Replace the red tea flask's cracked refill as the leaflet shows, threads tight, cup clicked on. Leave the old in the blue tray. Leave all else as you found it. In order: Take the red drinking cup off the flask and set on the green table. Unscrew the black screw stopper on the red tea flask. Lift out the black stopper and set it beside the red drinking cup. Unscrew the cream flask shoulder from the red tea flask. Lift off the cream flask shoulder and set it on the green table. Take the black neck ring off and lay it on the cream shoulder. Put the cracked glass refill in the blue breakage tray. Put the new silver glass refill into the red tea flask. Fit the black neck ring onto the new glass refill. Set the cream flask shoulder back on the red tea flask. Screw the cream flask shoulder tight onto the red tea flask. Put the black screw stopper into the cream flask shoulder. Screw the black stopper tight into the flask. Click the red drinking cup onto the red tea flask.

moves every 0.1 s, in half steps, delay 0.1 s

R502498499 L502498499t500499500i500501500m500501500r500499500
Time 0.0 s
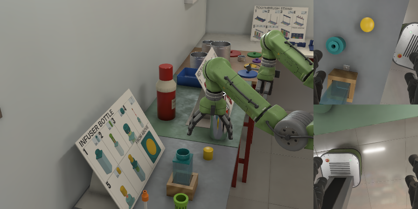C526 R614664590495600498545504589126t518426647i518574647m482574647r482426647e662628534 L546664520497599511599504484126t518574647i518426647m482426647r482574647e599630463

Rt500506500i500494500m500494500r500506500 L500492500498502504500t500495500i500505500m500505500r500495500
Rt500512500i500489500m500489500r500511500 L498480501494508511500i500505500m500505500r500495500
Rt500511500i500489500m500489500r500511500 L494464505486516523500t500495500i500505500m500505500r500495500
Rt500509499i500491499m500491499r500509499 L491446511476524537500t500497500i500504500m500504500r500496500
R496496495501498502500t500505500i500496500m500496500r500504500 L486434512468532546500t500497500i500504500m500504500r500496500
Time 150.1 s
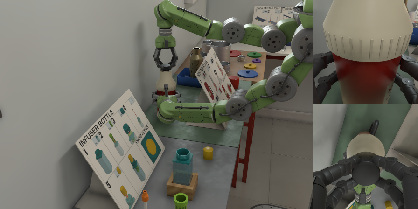C526 R509639630500600500600500505017t519484646i518518646m482519646r482481646e583596618 L508678628499518598600500501084t518551647i518451646m482451647r482550646e577645535

R504502499500586500500i502457472m502456472r502543472 Li498557479m498561479r498439480
R504502499500598500500i502457472m502456472r502543472 Li498557479m498561479r498439480
R504502499500602500500i502457472m502456472r502543472e500494503 Li498557479m498561479r498439480
R504502499500604500500i502457472m502456472r502543472 Li498557479m498561479r498439480
R504502499500604500500i502457472m502456472r502543472e498498501 Li498557479m498561479r498439480
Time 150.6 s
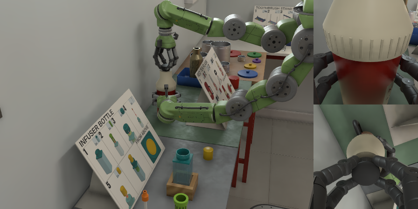C526 R509639630500600500572500431017t519484646i518518646m482519646r482481646e583592618 L508678628499518598600500501084t518551647i518451646m482451647r482550646e577645535

R503502500500604500500i502457472m502456472r502543472e497504502 Li498557479m498561479r498439480
R503502500500602500500i502457472m502456472r502543472e497502502 Li498557479m498561479r498439480
R503502500500602500500i502457472m502456472r502543472e498500501 Li498557479m498561479r498439480
R503502500500604500500i502457472m502456472r502543472e498502501 Li498557479m498561479r498439480
R503502500500604500500i502457472m502456472r502543472e498502501 Li498557479m498561479r498439480
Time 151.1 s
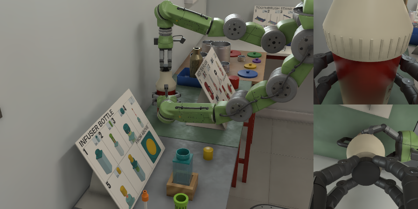C526 R509639630500600500486500401017t519484646i518518646m482519646r482481646e584592618 L508678628499518598600500501084t518551647i518451646m482451647r482550646e577646535

R503502500500602500500i502457472m502456472r502543472e498502501 Li498557479m498561479r498439480
R503502500500602500500i502457472m503456472r502543472e497504500 Li498557479m498561479r498439480
R503502500500604500500i503457472m503456472r503543472e498502501 Li498557479m498561479r498439480
R503502500500604500500i503457472m503456472r503543472e497502500 Li498557479m498561479r498439480
R503502500500602500500i503457472m503456472r503543472e497504500 Li498557479m498561479r498439480
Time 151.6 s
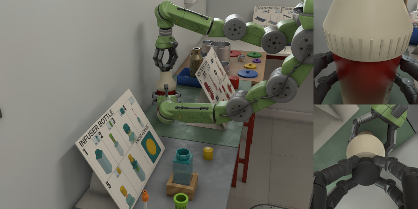C526 R509639630500600500411499454017t519484646i518518646m482519646r482481646e584592618 L508678628499518598600500501084t518551647i518451646m482451647r482550646e577646535

R503502500500602500500i503457472m503456472r503543472e496500501 Li498557479m498561479r498439480
R503502500500602500500i503457472m503456472r503543472e496500501 Li498557479m498561479r498439480
R503502500500604500500i503457472m503456472r503543472e496500501 Li498557479m498561479r498439480
R503502500500604500500i503457472m503456472r503543472e496500501 Li498557479m498561479r498439480
R503502500500604500500i503457472m503456472r503543472e497504500 Li498557479m498561479r498439480
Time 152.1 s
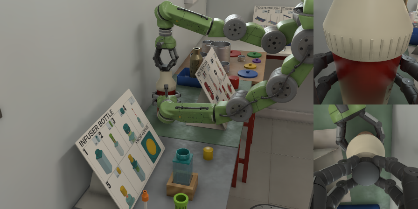C526 R509639630499600500411500546017t519484646i518518646m482519646r482481646e584593618 L508678628499518598600500501084t518551647i518451646m482451647r482550646e577646535

R503502500500602500500i503457472m503456472r503543472e497502500 Li498557479m498560479r498439480
R503502500500600500500i503457472m503456472r503543472e496500501 Li498557479m498560479r498439480
R503502500500594500500i503457472m503456472r503543472e496500501 Li498557479m498561479r498439480
R503502500500574500500i503457472m503456472r503543472e497504500 Li497557479m497560479r498439480
R503502500500550500500i503457472m503456472r503543472 Li497557479m497560479r498439480
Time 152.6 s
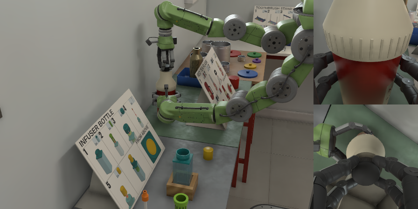C526 R508640630500600500480499598017t519484646i518518646m482519646r482481646e584593618 L508678628499518598600500501084t518551647i518451646m482451647r482550646e577646535

R503502500500526500500i503457472m503456472r503543472 Li497557479m497560479r497439480
Ri503457472m503456472r503543472 Li497557479m497560479r497439480
Ri503457472m503456472r503543472 Li497557479m497560479r497439480
R504502499500500500500i503457472m503456472r503543472 Li497557479m497560479r497439480
Ri503457472m503456472r503543472 Li497557479m497560479r497439480
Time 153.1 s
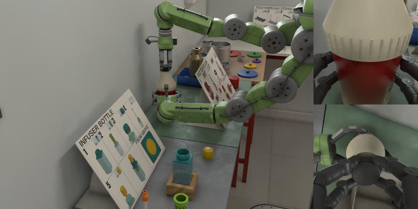C526 R508640630500600501497499600017t519484646i518518646m482519646r482481646e584592618 L508678628499518598600500501084t518551647i518451646m482451647r482550646e577646535

Ri503457472m503456472r503543472 Li497557479m497560479r497439480
R503498500500500500500i503457472m503456472r503543472 Li497557479m497560479r497439480
Ri503457472m503456472r503543472 Li497557479m497560479r497439480
Ri503457472m503456472r503543472 Li497557479m497560479r497439480
Ri503457472m503456472r503544472 Li497557479m497560479r497439480
Rt498525488i502462478m503461478r502539478 Li497557479m497560479r497439480
R503500500500502500500t499511496i501482493m501482493r501518493 Li497557479m497560479r497439480
R504502499500506500500t500499500i500500501m500500501r500500501 Li497557479m497560479r497439480
Ri500501500m500501500r500499500e496506501 Li497557479m497560479r497439480
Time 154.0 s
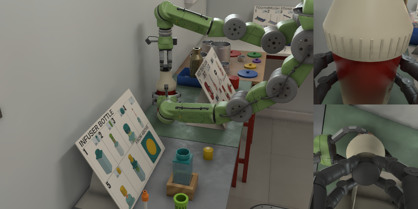C526 R508640630500600501498499600018t519484646i518518646m482520646r482481646e584592618 L508678628499518598600500501084t518551647i518451646m482451647r482550646e577646535

Rt500499500i500501500m500501500r500499500 Li497557479m497560479r497439480
R503504500t500499499i500501499m500501499r500499499 Li497557479m497560479r497439480
R503504500500498500500t500496500i500504500m500503500r500496500 Li497557479m497560479r497439480
R503502500500482500500t499489500i500510500m500509500r500490500 Li497557479m497560479r497439480
R503500500500460500500t499488500i500511500m500510500r500490500 Li497557479m497560479r497439480
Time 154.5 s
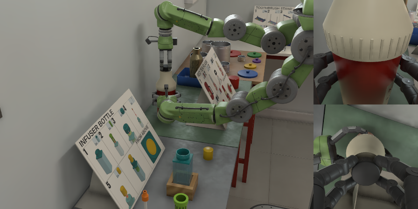C526 R508640630500600501500499600025t520480646i518521646m482523646r482477646e584593618 L509678628499518598600500501084t518551647i518451646m482451647r482550646e577647535

R503498500500430500500t499492500i500506500m500505500r500495500 Li497557479m497560479r497439480
R504498499500404500500t500499500i500501500m500501500r500500501e492522503 Li497557479m497560479r497439480e496496501
R503498498500392500500m500498500r500502500 Li497557479m497560479r497439480
R502498499500388500500 Li497557479m497560479r497439480
R503498500500386500500r500501500 Li497557479m497560479r497439480
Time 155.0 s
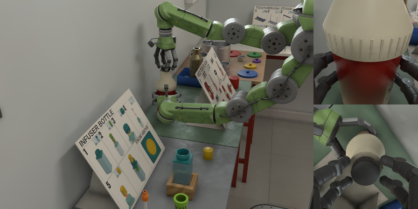C526 R509640630500600500437499577043t519470646i518529646m482530646r482470647e583597618 L508678628499518598600500501084t518551647i518451646m482451647r482550646e577646535

R503498500500388500500e497502502 Li497557479m497560479r497439480
R504500499500388500500 Li497557479m497560479r497439480
R504498499500388500500e495498503 Li497557479m497560479r497439480
R503500500500388500500 Li497557479m497560479r497439480
R503498500500388500500e497490502 Li497557479m497560479r497439480e494498502
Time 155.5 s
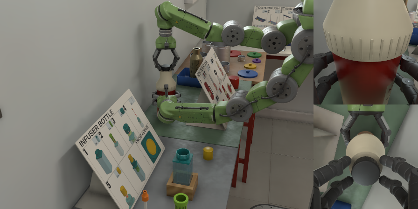C526 R509640630499600500401499485042t519471646i518529646m482529646r482471647e583599619 L508678628499518598600500501084t518551647i518451646m482451647r482550646e577646535

R503498500500388500500 Li497557479m497560479r497439480
R503496500500388500500e494496502 Li497557479m497560479r497439480
R502498499500386500500e494496502 Li497557479m497560479r497439480
R503500498500386500500e496494501 Li497557479m497560479r497439480
R504500499500388500500e496498501 Li497557479m497560479r497439480
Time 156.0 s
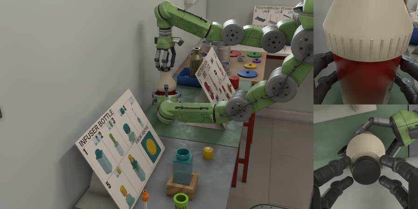C526 R508640630500600499463499407042t519471646i518529646m482529646r482471647e582598619 L508678628499518598600500501084t518551647i518451646m482451647r482550646e577646535

R504498499500388500500e496498501 Li497557479m497560479r497439480
R503498500500388500500e497494500 Li497557479m497560479r497439480e496500501
R503498498500388500500 Li497557479m497560479r497439480
R504498499501388502500e497500500 Li497557479m497560479r497439480e496500501
R503498500501386502500 Li497557479m497560479r497439480
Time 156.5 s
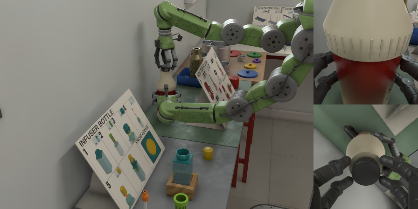C526 R509640630501600500561499421042t519471646i518529646m482529646r482471647e582598619 L508678628499518598600500501084t518551647i518451646m482451647r482550646e577646535

R503498500500388500500e498496501 Li497557479m497560479r497439480e496500501
R502498499500390500500 Li497557479m497560479r497439480
R503498498500406500500e500496500 Li497557479m497560479r497439480e496500501
R504500499500430500500 Li497557479m497560479r497439480
R504498499500460500500 Li497557479m497560479r497439480
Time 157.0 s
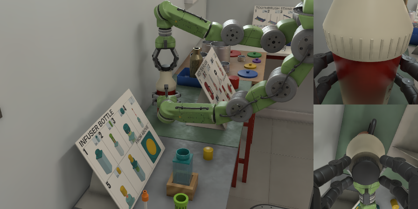C526 R509639630500600500600499507042t519471646i518529646m482529646r482471647e582598618 L508678628499518598600500501084t518551647i518451646m482451647r482550646e577646535

Li497557479m497560479r497439480
Li497557479m497560479r497439480
Li497557479m497560479r497439480
Ri500499500m500499500r500502500 Li497557479m497560479r497439480
R503500500498498501500t500506500i500493500m500493500r500507500 Li497557479m497560479r497439480
R502500499498494501500t500511500i500488500m500489500r500512500 Li497557479m497560479r497439480
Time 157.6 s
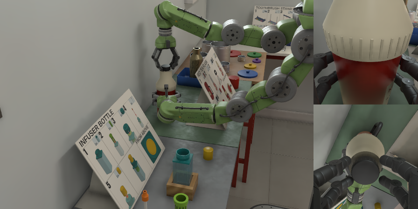C526 R509639630500600500597500525041t519471646i518529646m482528646r482472647e582598618 L508678628499518598600500501084t518551647i518451646m482451647r482550646e577646535

R502500499500494500500t500511500i500488500m500489500r500512500 Li497557479m497560479r497439480
Rt500506501i500495500m500495500r500505500 Li497557479m497560479r497439480
R503498500500512500500t500502499i500494498m500494498r500506498 Li497557479m497560479r497439480
R503500500500532500500t500515493i500475489m500476489r500524489 Li497557479m497560479r497439480
R503500500500558500500t500527486i500461478m500461478r500539477 Li497557479m497560479r497439480
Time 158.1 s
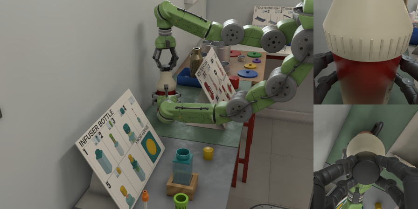C526 R509639630500600500598500521025t519480647i518520647m482521647r482480647e582598619 L508678628499518598600500501084t518551647i518451646m482451647r482550646e577646535

R503498500501584502500t499530483i500456472m500457473r500544471 Li497557479m497560479r497439480
R503496500501598502500r500543472 Li497557479m497560479r497439480
R503496500500602500500t499528485 Li497557479m497560479r497439480
R503496500500604500500e500484503 Li497557479m497560479r497439480
R503496500501604502500 Li497557479m497560479r497439480
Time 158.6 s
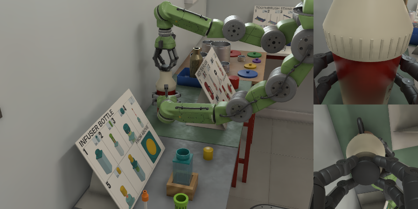C526 R509640630501600500583499444020t519483645i518518646m482518645r482482646e583594618 L508678628499518598600500501084t518551647i518451646m482451647r482550646e577646535

R504496499501604502500e500498500 Li497557479m497560479r497439480
R504496499500604500500e497500500 Li497557479m497560479r497439480
R503496500500604500500e496500501 Li497557479m497560479r497439480
R503496500500604500500e496498501 Li497557479m497560479r497439480
R504496499500604500500e496498501 Li497557479m497560479r497439480
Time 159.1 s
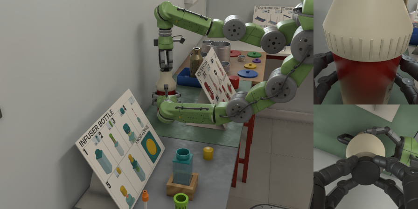C526 R508640630500600500501500400020t520483645i518518646m482518645r482482646e584593618 L508678628499518598600500501084t518551647i518451646m482451647r482550646e578647535

R504496499502604499500e496496501 Li497557479m497560479r497439480
R503496500502604499500e494496499 Li497557479m497560479r497439480
R503496500500604500500e496498501 Li497557479m497560479r497439480
R504496499500604500500e496496501 Li497557479m497560479r497439480
R504496499500604500500e496496501 Li497557479m497560479r497439480
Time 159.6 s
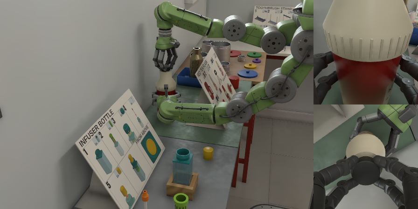C526 R508640630500600500419500442020t520483645i518518646m482518645r482482646e584593618 L508678628499518598600500501084t518551647i518451646m482451647r482550646e578647535

R504496499500606500500e496496501 Li497557479m497560479r497439480
R504496499500606500500e496494501 Li497557479m497560479r497439480
R503496498500604500500e494496502 Li497557479m497560479r497439480
R503496498500604500500e494496502 Li497557479m497560479r497439480
R504496499499600498500e494496502 Li497557479m497560479r497439480
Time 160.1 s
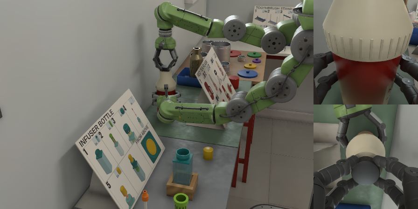C526 R509640630500600500406500533020t520483645i518518646m482518645r482482646e584593618 L508678628499518598600500501084t518551647i518451646m482451647r482550646e577647535

R503496500500594500500 Li497557479m497560479r497439480
R503496500500580500500e494496502 Li497557479m497560479r497439480
R504496499500562500500 Li497557479m497560479r497439480e492492503
R504496499500548500500e495500503 Li497557479m497560479r497439480
R503496500500540500500 Li497557479m497560479r497439480
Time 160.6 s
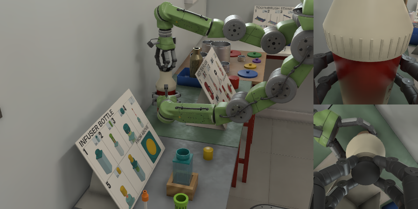C526 R509640630500600500451500587020t520483645i518518646m482518645r482482646e584593618 L508678628499518598600500501084t518551647i518451646m482451647r482550646e577647535

R503496500498536501500e495498503 Li497557479m497560479r497439480
R502496499498536501500 Li497557479m497560479r497439480
R503496498500530500500 Lt501456492i497557479m497560479r497439480
R502496499500522500500 Li497557479m497560479r497439480
R503496500498516501500 Li497557479m497560479r497439480
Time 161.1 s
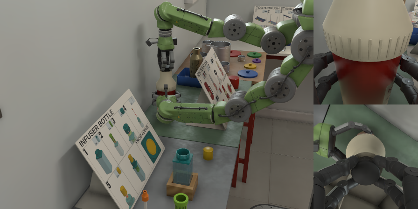C526 R509640630500600500477500597020t519482645i518518646m482518645r482482646e584593618 L509678628501518598600500499084t519551647i518451646m482451647r482550646e576646536

Li497557479m497560479r497439480
Li497557479m497560479r497439480
Li497557479m497560479r497439480
Rt499524488i501463478m501463479r501538478 Li497557479m497560479r497439480
R503496500500508500500t500511496i500483493m500483494r500517493 Li497557479m497560479r497439480
R503494500500504500500t500499500i500500501m500500501r500499500 Li497557479m497560479r497439480
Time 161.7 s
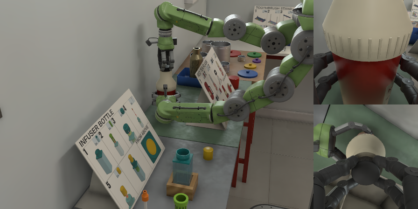C526 R509640630500600500478500598020t519482645i518518646m482518645r482482646e584592618 L509678628503518598600500497084t519551647i518451646m482451647r482550646e575645536

Ri500501500m500501500 Li497557479m497560479r497439480
Rt500499500i500502500m500501500r500498500 Li497557479m497560479r497439480
R502496499500504500500t500499499i500503499m500501499 Li497557479m497560479r497439480
Rt500497499i500505499m500504499r500496499 Li497557479m497560479r497439480
R503490498t499489500i500512500m500511500r500488500e496502501 Li497557479m497560479r497439480
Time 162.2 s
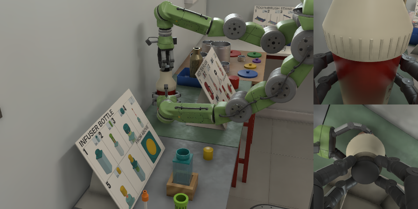C526 R509640630500600500479500598027t519478646i518522646m482521646r482478647e584592618 L509678628500518598600500500084t519551647i518451646m482451647r482550646e577647535

R506478501t499483501i500517500m500516500r500481499e495500503 Li497557479m497560479r497439480e497494502
R511462512t499481501i500518501m500518501r500480500e499492508 Li497557479m497560479r497439480
R521448527500500503500t500482500i500518500m500519500r500482500e506480515 Li497557479m497560479r497439480
R538448547501502504500t500483500i500518500m500519500r500483500 Li497557479m497560479r497439480
R553452565501506509500t500485500i500516500m500517500r500485500 Li497557479m497560479r497439480
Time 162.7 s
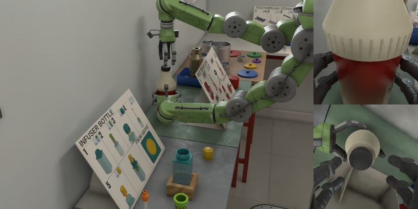C526 R511631634499600500479500598075t518454646i518545647m482544647r482454646e585590620 L508678628499518598600500501084t519551647i518451646m482451647r482550646e577646535

R568464575502508513500 Li497557479m497560479r497439480
R574472580502508516500t500496500 Li497557479m497560479r497439480
R579482581503508518500 L502500499502500499500i497557479m497560479r497439480
R583488579503510518500 Li498557479m498560479r498439480
R585494575503510518500 Li498557479m498560479r498439480
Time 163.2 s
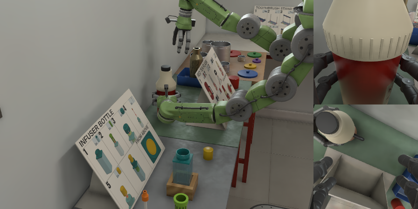C526 R529623654484599503487495599099t518442646i518557647m482558647r482442646e602594627 L508678628499518598600500501084t519551647i518451646m482451647r482550646e577646535

R586498574501510519500e568550523 Li498557479m498560479r498439480e496500501
R587506571500508517500e565558523 Li498557479m498560479r498439480e497500502
R590510569500508517500e559562522 Li498557479m498560479r498439480e497498502
R591514566501510519500e560566519 Li498557479m498560479r498439480e497494502
R593520562501510519500e562562515 Li498557479m498560479r498439480e497494502
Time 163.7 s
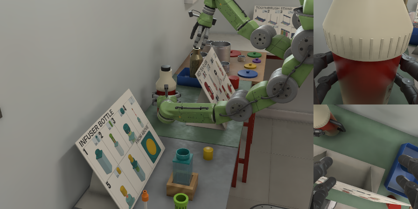C526 R552623673467594506496493600099t518442646i518558647m482558647r482442646e621608632 L508678628499518598600500501084t519551647i518451646m482451647r482550646e577646535

R593526559500508517500e565558508 Li498557479m498560479r498439480e497494502
R594530556498508518500 Li498557479m498560479r498439480
R594534553498510518500 Li498557479m498560479r498439480
R595538551499510520500 Li498557479m498560479r498439480
R594542546499508520500 Li498557479m498560479r498439480
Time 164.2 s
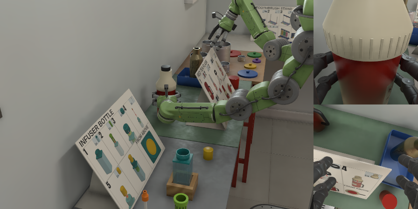C526 R576630689450586509506493600099t518442646i518558647m482558647r482442646e638624634 L508678628499518598600500501084t519551647i518451646m482451647r482550646e577645536

R592546543498508518500 Li498557479m498560479r498439480
R589550540498508518500 Li498557479m498560479r498439480
R588556538498508518500 Li498557479m498560479r498439480
R587560536498508518500 Li498557479m498560479r498439480
R585566533498506518500 Li498557479m498560479r498439480
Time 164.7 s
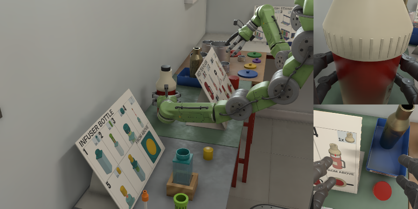C526 R600644701436576512514497599099t518442646i518558647m482558647r482442646e652636629 L508678628499518598600500501084t519551647i518451646m482451647r482550646e576645536

R581570528499506516500 Li498557479m498560479r498439480
R577574526499506513500 Li498557479m498560479r498439480
R568580523499504508500 Li498557479m498560479r498439480
R557588521 Li498557479m498560479r498439480
R538592519500500500500 Li498557479m498560479r498439480
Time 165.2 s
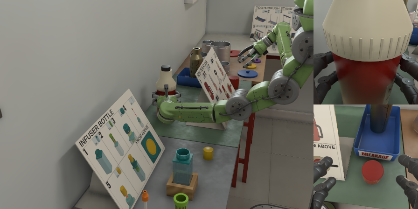C526 R620664708427567513518501598099t518442646i518558647m482558647r482442646e659644627 L508678628499518598600500501084t519551647i518451646m482451647r482550646e576645536

R517588517 Li498557479m498560479r498439480
R503570510 Li498557479m498560479r498439480
R495548506502502499500 Li498557479m498560479r498439480
R494524502 L503500498i498557479m498560479r498439480
Li498557479m498560479r498439480
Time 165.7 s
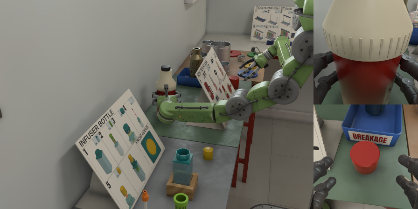C526 R622683712427567513518500598099t518442646i518558647m482558647r482442646e660649628 L508678628499518598600500501084t519551647i518451646m482451647r482550646e576645536

Li498557479m498560479r498439480
Li498557479m498560479r498439480
Li498557479m498560479r498439480
Li498557479m498560479r498439480
R500498497 Lt499456492i499557479m499560479r499439480
R498498497 Li499557479m499560479r499439480
Li499557479m499560479r499439480
Li499557479m499560479r499439480
